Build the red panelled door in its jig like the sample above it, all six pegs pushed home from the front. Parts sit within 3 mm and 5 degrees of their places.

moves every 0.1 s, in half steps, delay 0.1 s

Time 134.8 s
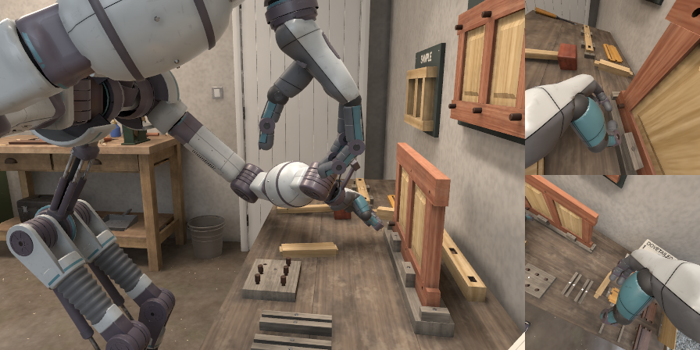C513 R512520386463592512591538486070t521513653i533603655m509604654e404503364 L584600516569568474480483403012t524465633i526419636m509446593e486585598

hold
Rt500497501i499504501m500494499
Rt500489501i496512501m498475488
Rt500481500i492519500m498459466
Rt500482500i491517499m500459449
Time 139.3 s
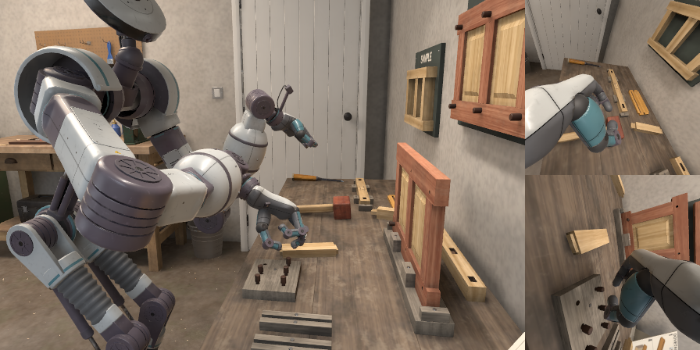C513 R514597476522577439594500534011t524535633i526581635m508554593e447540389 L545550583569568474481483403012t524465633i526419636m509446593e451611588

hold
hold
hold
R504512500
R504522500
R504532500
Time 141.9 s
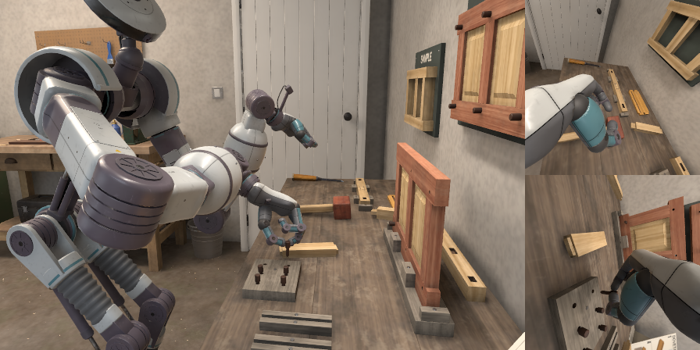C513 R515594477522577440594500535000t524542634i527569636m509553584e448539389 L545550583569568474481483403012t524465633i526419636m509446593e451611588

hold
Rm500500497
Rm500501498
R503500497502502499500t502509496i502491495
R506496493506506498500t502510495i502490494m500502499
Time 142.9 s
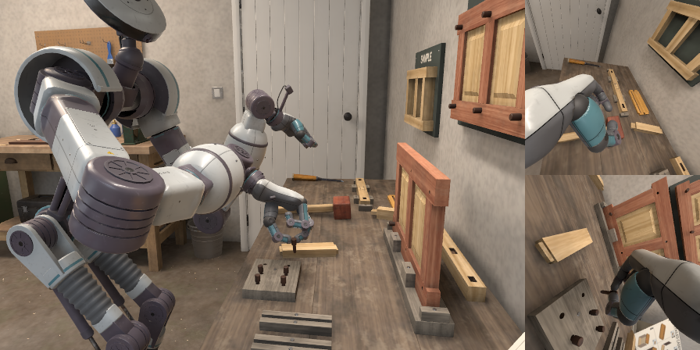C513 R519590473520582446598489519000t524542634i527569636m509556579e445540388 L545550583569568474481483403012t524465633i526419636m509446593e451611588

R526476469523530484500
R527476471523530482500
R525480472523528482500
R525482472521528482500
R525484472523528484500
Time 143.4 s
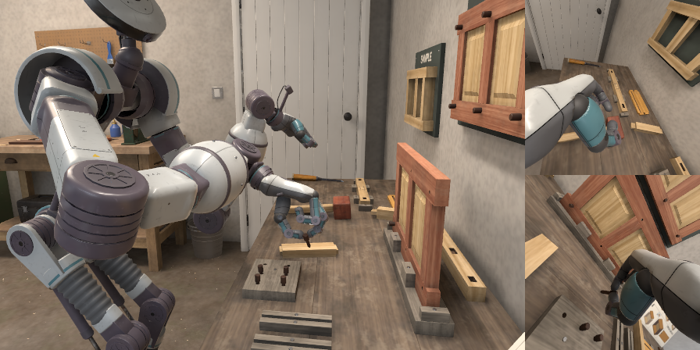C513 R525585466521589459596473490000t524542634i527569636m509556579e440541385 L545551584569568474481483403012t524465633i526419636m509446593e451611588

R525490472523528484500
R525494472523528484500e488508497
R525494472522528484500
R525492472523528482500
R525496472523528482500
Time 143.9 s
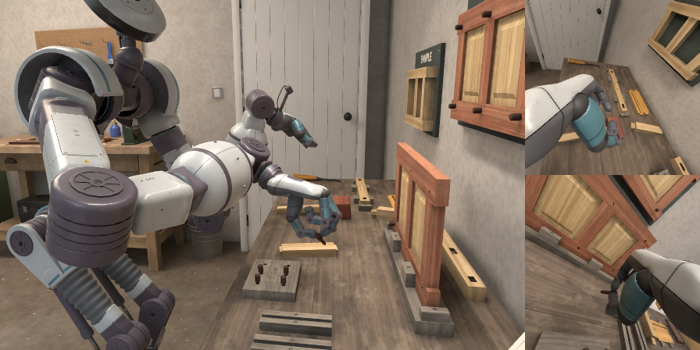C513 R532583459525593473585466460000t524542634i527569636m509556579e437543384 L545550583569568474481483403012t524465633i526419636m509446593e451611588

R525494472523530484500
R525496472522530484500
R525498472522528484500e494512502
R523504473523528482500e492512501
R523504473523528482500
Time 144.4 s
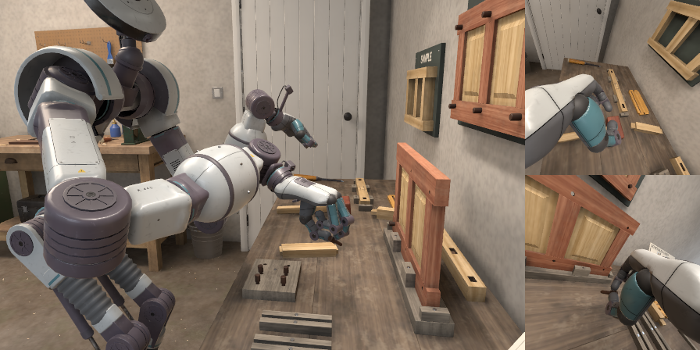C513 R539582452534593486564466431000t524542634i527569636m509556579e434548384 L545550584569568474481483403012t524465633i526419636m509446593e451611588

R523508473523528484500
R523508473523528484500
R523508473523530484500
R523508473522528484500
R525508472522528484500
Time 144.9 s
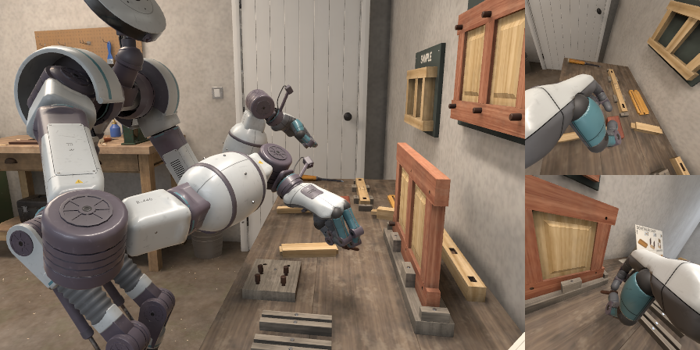C513 R545583446544590495542475413000t524542634i527569636m509556579e432552386 L545550583569568474481483403012t524465633i526419636m509446593e451611588

R523512473523528484500e498520512
R522518475523530484500e498522512
R524522475521530482500
R524526475521528482500
R523528473523528484500
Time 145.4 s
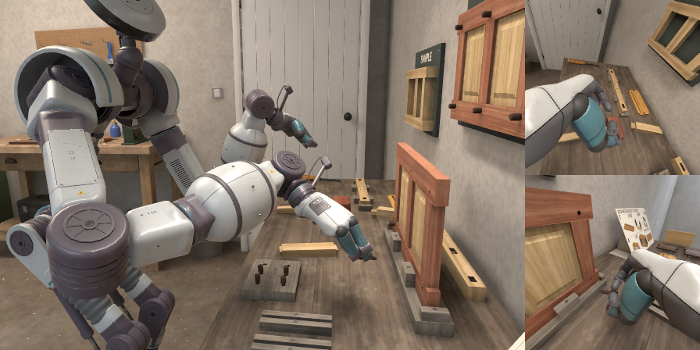C513 R552587439556583500516489402000t524542634i527569636m509556579e432558389 L545550583569568474481483403012t524465633i526419636m509446593e451611588

R523528473523528484500
R522530475523530484500
R525530476522528484500e502528521
R527530478520526485500e506524519
R530528479516520487500e509520520
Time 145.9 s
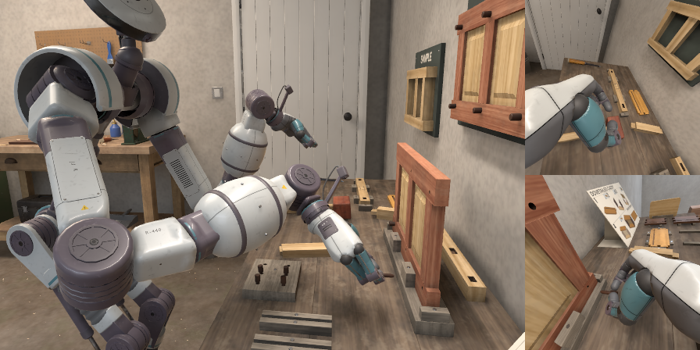C513 R559595432568573501489511401000t524542634i527569636m509556579e432568395 L545550583569568474481483403012t524465633i526419636m509446593e451611588

R532528484511514491500e511518521
R533522490505508496500
R525516494
R516510497
hold
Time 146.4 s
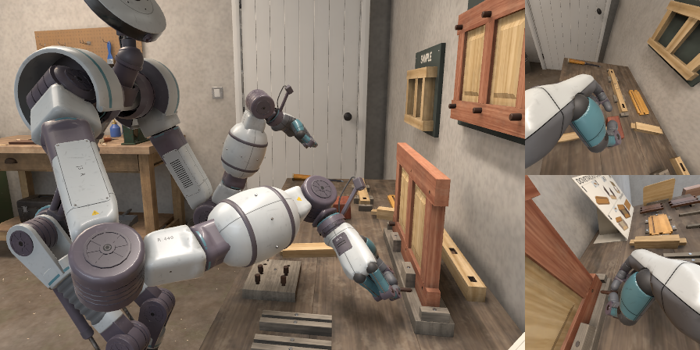C513 R566600429571570500483517403000t524542634i527569636m509556579e434570399 L545551583569568474481483403012t524465633i526419636m509446593e451611588

R502500499
hold
hold
hold
R504498500500498500500
R508496499
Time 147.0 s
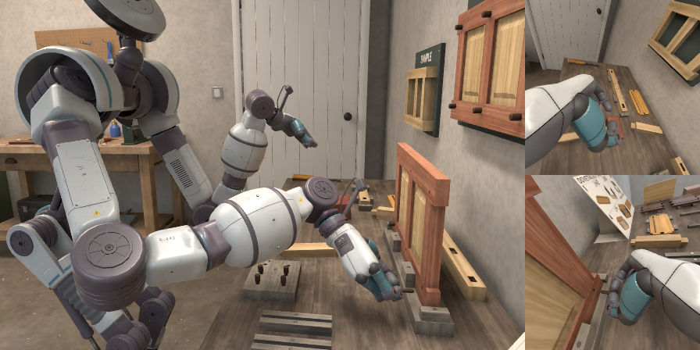C513 R566600429571570500483517403000t524542634i527569636m509556579e435571399 L545550583569568474481483403012t524465633i526419636m509446593e451611588

R514494498500496500500
R514496498
R514496498
R513498499500498500500
R512498497
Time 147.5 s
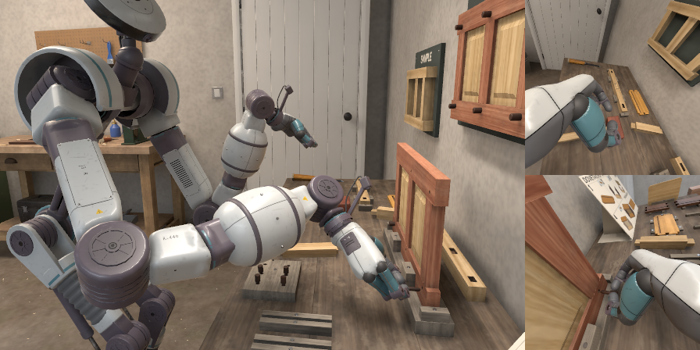C513 R570599429571570501485517403000t524542634i527569636m509556579e436570400 L545550583569568474481483403012t524465633i526419636m509446593e451611588

R510500498
hold
hold
hold
hold
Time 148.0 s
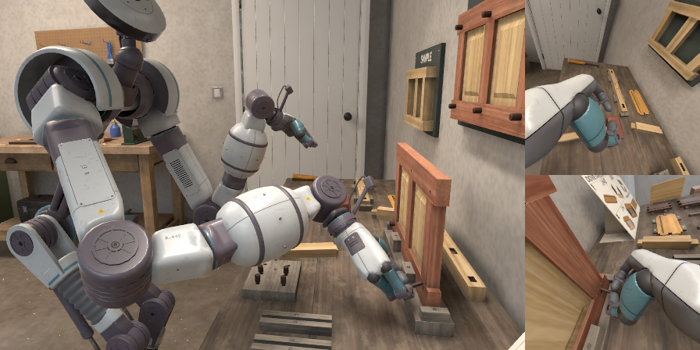C513 R571599428571570502486517402000t524543634i527569636m509556579e437570400 L545551583569568474481483403012t524465633i526419636m509446593e451611588

R494502501
R490504502501500502500e497496493
R490508502502498510500e502492495
R494508502503498516500e511490500
R498510501502498519500
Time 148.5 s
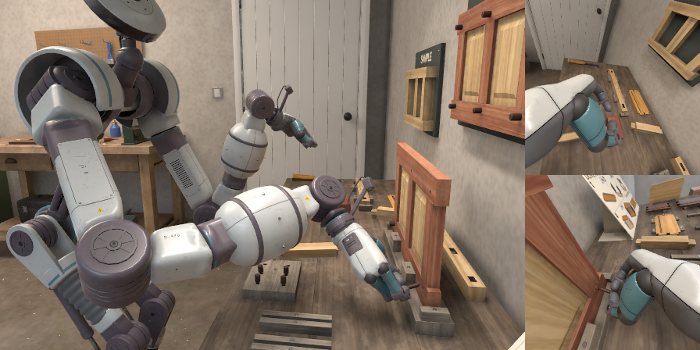C513 R570600429568573503486517402000t524543634i527569636m509556579e437569399 L545550583569568474481483403012t524465633i526419636m509446593e451611588

R498512501501498517500
R500508500503498512500
hold
R500498500
hold
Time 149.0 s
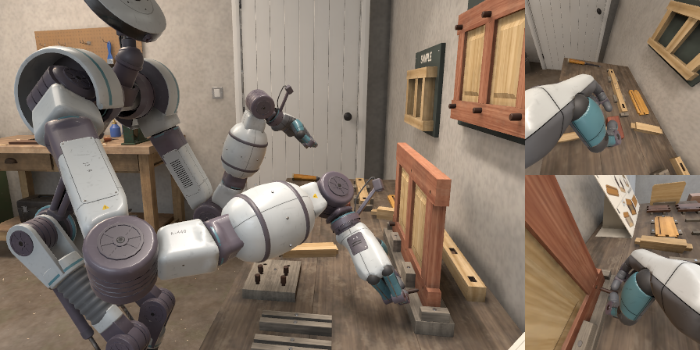C513 R569602429561579505486517403000t524543634i527569636m509556579e440568400 L545550583569568474481483403012t524465633i526419636m509446593e451611588

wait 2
R504500500
R508498499
R512496497
R512496497497500499500
R512498497
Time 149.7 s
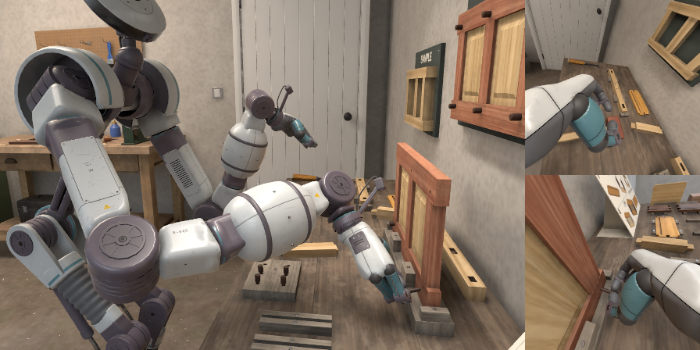C513 R571602429561579505486517403000t524543634i527569636m509556579e441568401 L545550583569568474481483403012t524465633i526419636m509446593e451611588

R510498498
R508498499
R504498500
R502494499
R500490500
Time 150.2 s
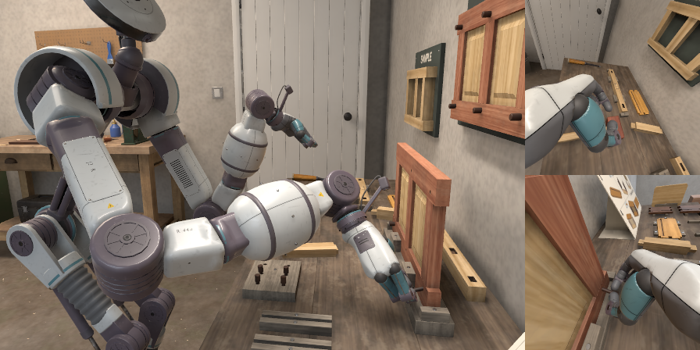C513 R573601428561579504486516402000t524543633i527569636m509556579e442568402 L545550583569568474481483403012t524465633i526419636m509446593e451611588

R500488500
R500490500
R500494500
hold
hold
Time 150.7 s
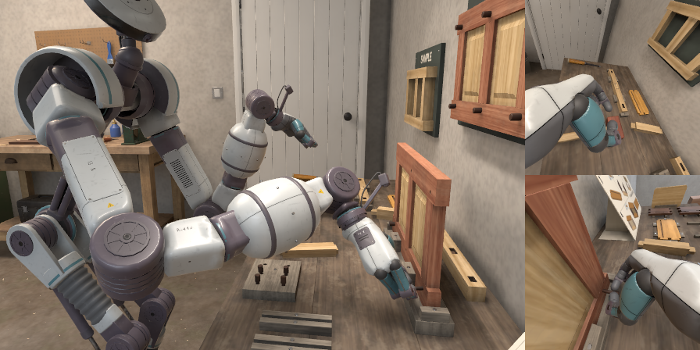C513 R572599428561579504486516402000t524543633i527569636m509556579e442567402 L545550583569568474481483403012t524465633i526419636m509446593e451611588

R503498501
R504498500
R506498499
R506498499
R504500500
hold
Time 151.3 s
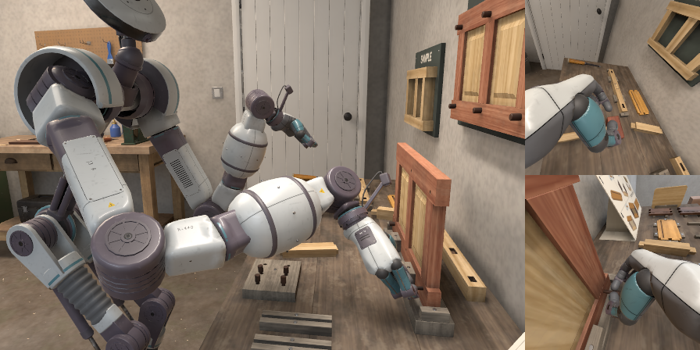C513 R573599428561579504486516402000t524543633i527569636m509556579e443567402 L545550583569568474481483403012t524465633i526419636m509446593e451611588

hold
Rt501507497i502491495
Rt500502499i500497498
Rt500499500i500501500
hold
Rt500499500i500501500
Rt500498500i500501500
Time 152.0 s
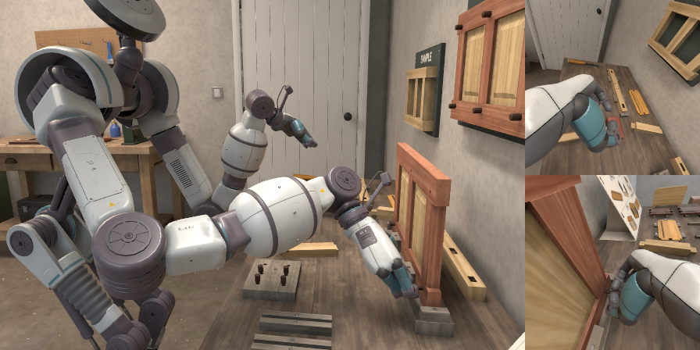C513 R574599428561579504486516402001t524542633i527571636m509556579e443567402 L545550584569568474481483403012t524465633i526419636m509446593e451611588

Rt500496500i499503500
Rt500494500i499509499m500499504
Rt501492501i499511499m500498508
Rt500495500i499507499m500498509
Rt500499500m500499509
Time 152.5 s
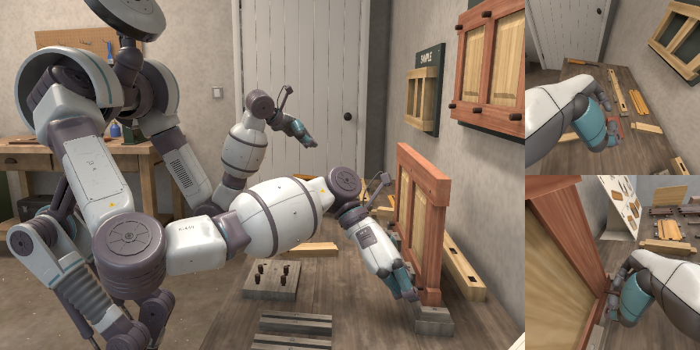C513 R574599428561579504486516402011t524535634i526580635m509554584e443567402 L545550583569568474481483403012t524465633i526419636m509446593e451611588

hold
Rm500501504
hold
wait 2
R496500502
R486500502e491496489
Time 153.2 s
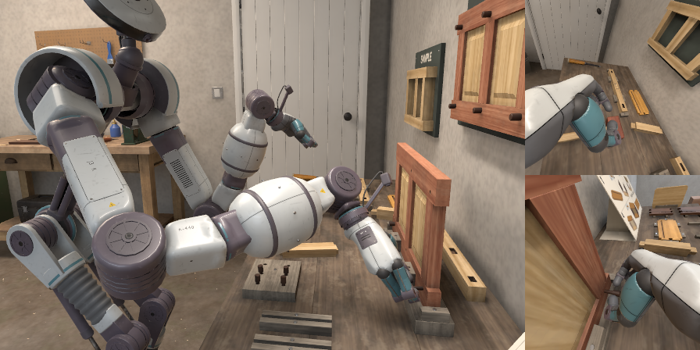C513 R573599428561579504486516402012t524535633i526581635m509555592e443567402 L545550583569568474481483403012t524465633i526419636m509446593e451611588

R474500505e482496484
R467500505
R467500505
R478502505
R492500501
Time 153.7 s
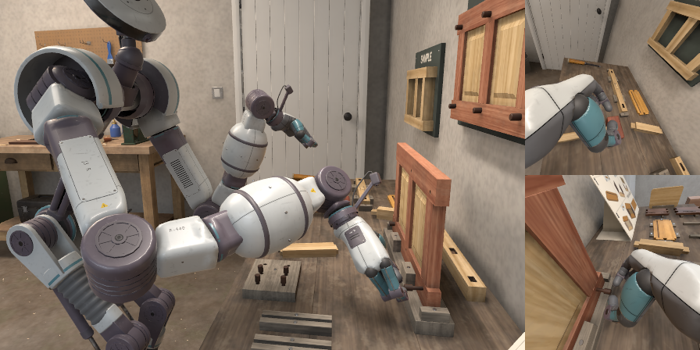C513 R567599429561579504486516402012t524535633i526581635m509555592e439567399 L545550583569568474481483403012t524465633i526419636m509446593e451611588

hold
hold
hold
R502498510
R505498522
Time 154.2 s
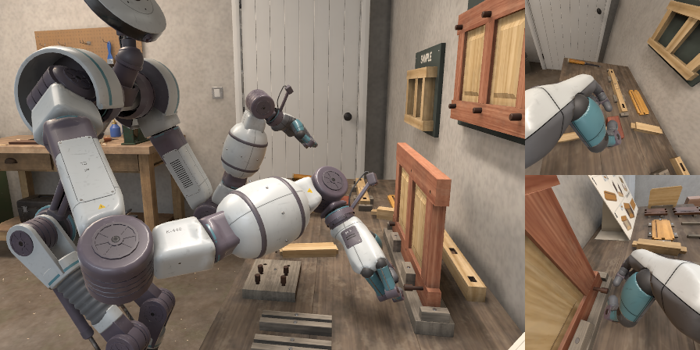C513 R566599429561579504486516402012t524535633i526581635m509555592e439567399 L545550583569568474481483403012t524465633i526419636m509446593e451611588

R507498532
R510500533
R512500523
R515500509
R516500502e512492503
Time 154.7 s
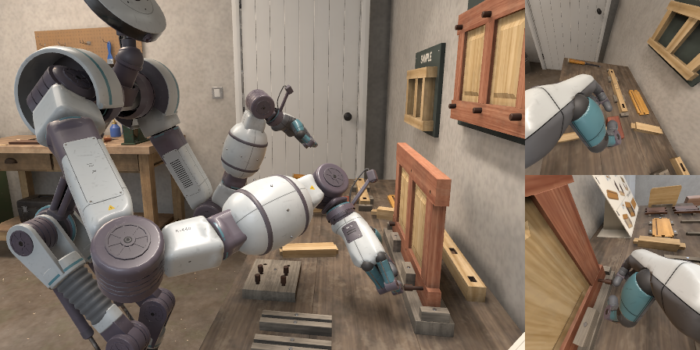C513 R568599436561579504486516402012t524536633i526581635m509555592e442569403 L545551584569568474481483403012t524465633i526419636m509446593e451611588

R515500500
R518500497
R522502495
R526502495i500501501
R526502495
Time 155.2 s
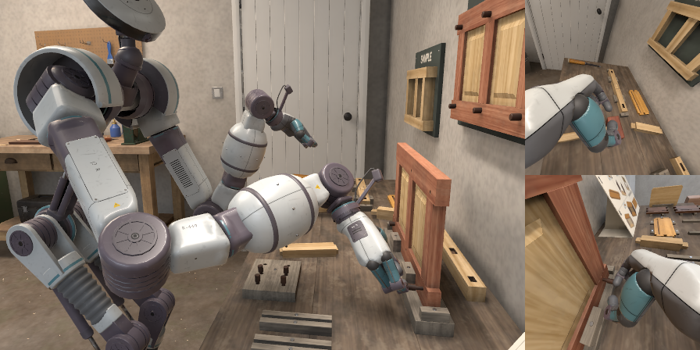C513 R571599436561579504485516402011t524536633i526580634m509555592e445568404 L545550584569568474481483403012t524465633i526419636m509446593e451611588

R526502495i500501502
R526502495
R521504498
R516504497i499502503
R504502500
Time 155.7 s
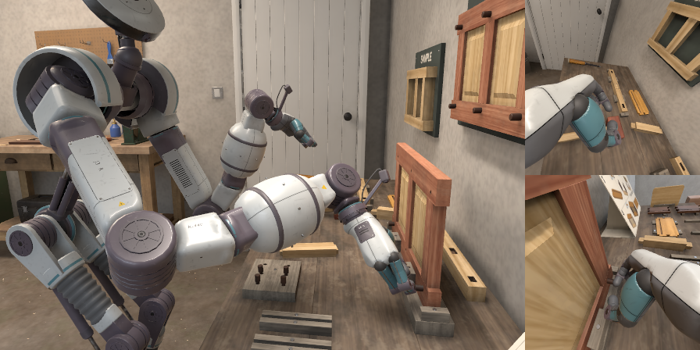C513 R574599435561579503484516403011t524536633i526580634m509555592e447568406 L544550583569567474480483403012t524465633i526419636m509446593e451611588

R492502501
R479502502501496502500e481498482
R469500504e479498481
R476496504i500499499
Ri500499498
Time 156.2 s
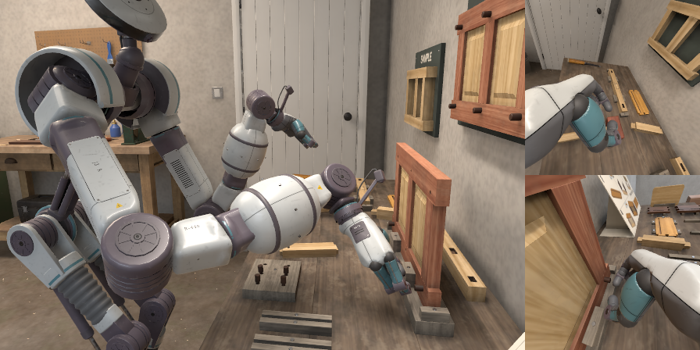C513 R570599436561579505486517402012t524536633i525582637m509555592e444568404 L545550583569568474481483403012t524465633i526419636m509446593e451611588

hold
R502502499
R499500498
R489494500
R480488504501498502500
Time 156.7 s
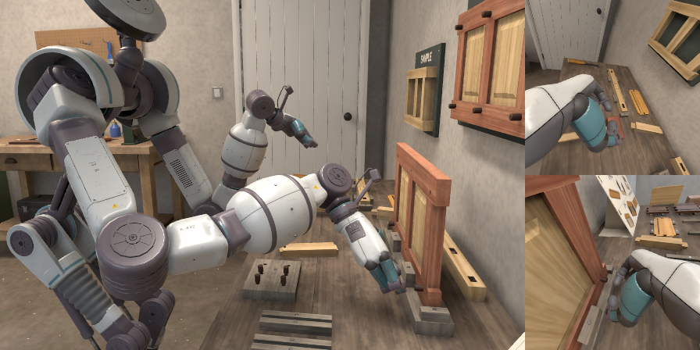C513 R570599436561579505486517402012t524535633i526581635m509555592e443568403 L545551583569568474481483403012t524465633i526419636m509446593e451611588

R467480510501492506500
R460472513500484511500
R456468514498476516500e483472466
R459466515498472520500e490464465
R459466517499468524500
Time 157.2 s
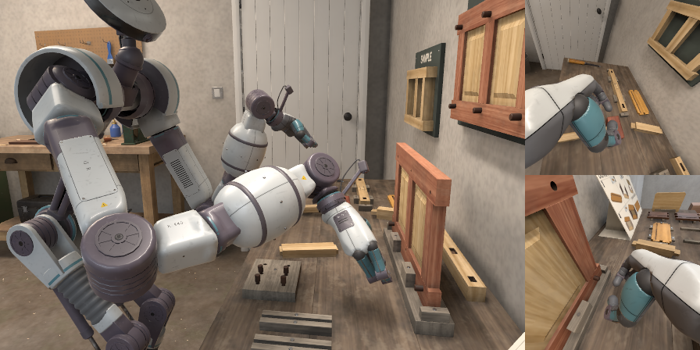C513 R561594439555583510495515401012t524535633i526581635m509555592e439566398 L545551583569568474480483403012t524465633i526419636m509446593e451611588

R460466519500468526500
R459470517496468528500
R461474521495470528500
R461480521492470527500
R461486521490472528500
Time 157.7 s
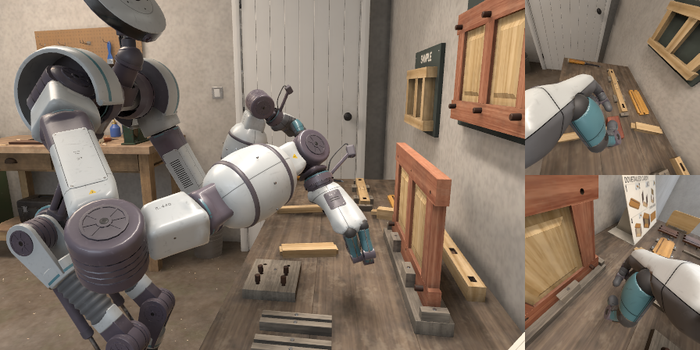C513 R549586445529594519520514403012t524536633i526581635m509555592e439557392 L545550583569568474481483403012t524465633i526419636m509446593e451611588

R459490522488474529500e520472496
R461490525487474530500e525458494
R461494525487476530500e533440490
R460498523485478530500e537430491
R458504524483482531500e542430497
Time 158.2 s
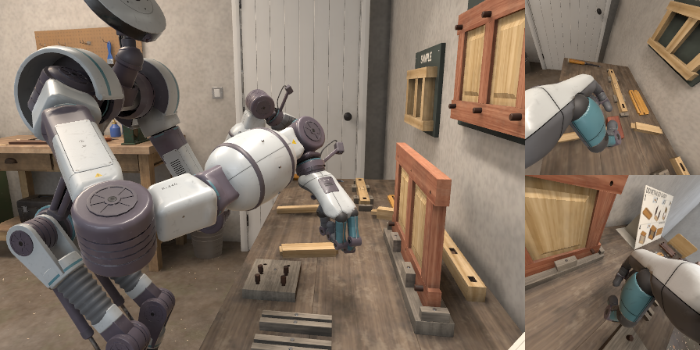C513 R537584450501599511539510409012t524536633i526581635m509555592e445545390 L545550583569568474481483403012t524465633i526419636m509446593e451611588

R461504525481484532500e549418503
R460508528481484532500e555400507
R459512526479486533500e560390514
R459518526478490531500e566390528
R459522526478494531500e570398542
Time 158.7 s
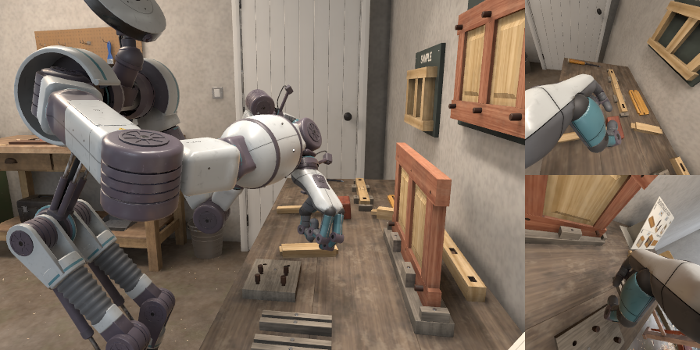C513 R526586456476597494549507413012t524536633i526581635m509555592e456526391 L545550583569568474481483403012t524465633i526419636m509446593e451611588

R461528525478496529500e571412555
R460534523478500529500e572426567
R463534525477500527500e568440573
R464532524479502526500e563454576
R471526519483500520500e549468564
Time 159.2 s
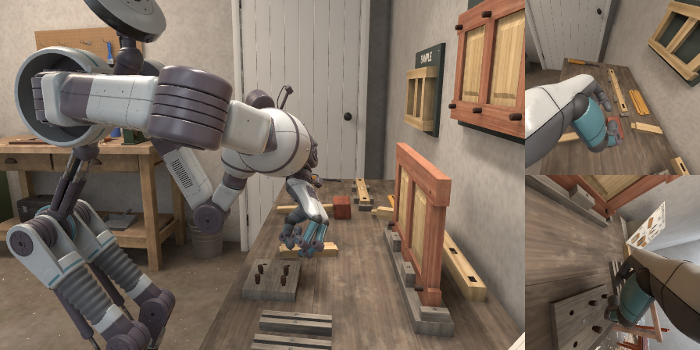C513 R514594462452583473551502414012t524536633i526581635m509555592e476503408 L545550583569568474481483403012t524465633i526419636m509446593e451611588

R481520512488500514500e532484545
R490510507494500507500e517492525
hold
hold
hold
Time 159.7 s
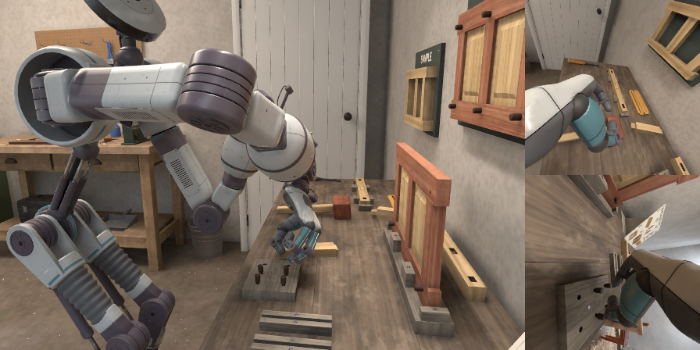C513 R510597464444577467550500414012t524536633i526581635m509555592e481501415 L545551583569568474481483403012t524465633i526419636m509446593e451611588

R503512503e506498508
R508524503501500502500e512494519
R508532503e514488522
R506532504502500499500t500501500i500498500e515484526
R503530501502500499500t500504500i500495500e510494518
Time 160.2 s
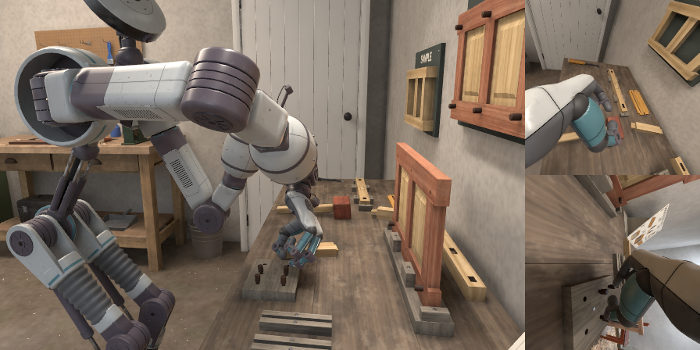C513 R511602464444576468550501414012t524536633i526581635m509555592e484499419 L545550583569568474481483403012t524465633i526419636m509446593e450611588

R500524500e506504508
R500512500i500495500
Rt500502500i500495500
Rt500502500i500495500
Rt500503500i500495500
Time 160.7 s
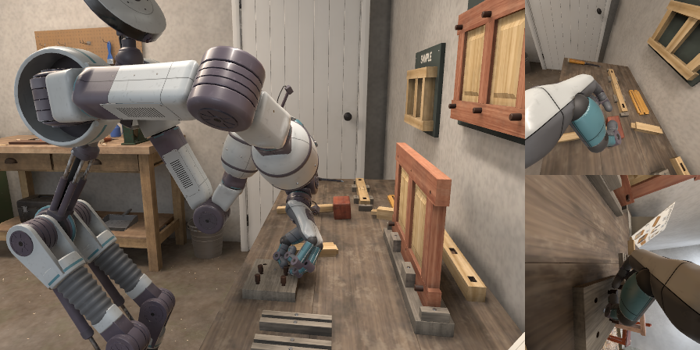C513 R511606464444576468550501414005t524539633i527575635m509555592e484500420 L545550583569568474481483403012t524465633i526419636m509446593e451611588

R500500500t500504500i500495500
Rt500504500i500495500
Rt500501500i500499500
R500498500t501501498i501498498
R500492500t501504497i501496496m500499497
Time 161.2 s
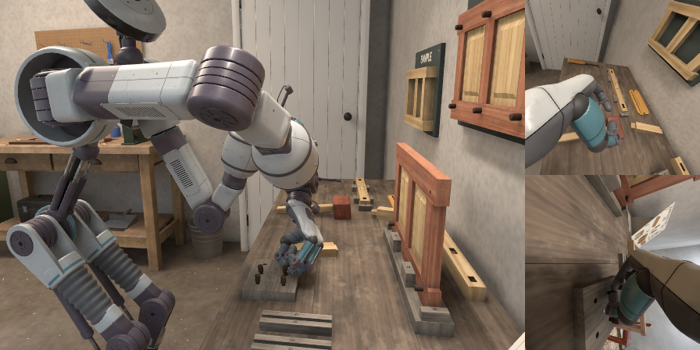C513 R511606464444577468550501414000t524542634i527570636m509555592e484500420 L545550583569568474481483403012t524465633i526419636m509446593e451611588

R500482500t501506497i501494496m500499496
R500466500e499462503
R500454500m500500496e504440514
R501452502i501494497m500500496e500440511
R499464503m500500496 Le503502501
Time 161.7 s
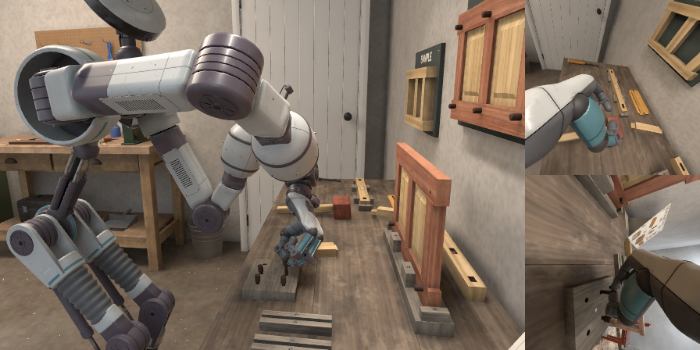C513 R511598464444577468551501414000t524542633i527569635m509554587e484490421 L545551583569568474481483403012t524465633i526419636m509446593e450611588

R502474499m500500496
hold
Rm500500496
hold
Rt501508497i502493497m500501497
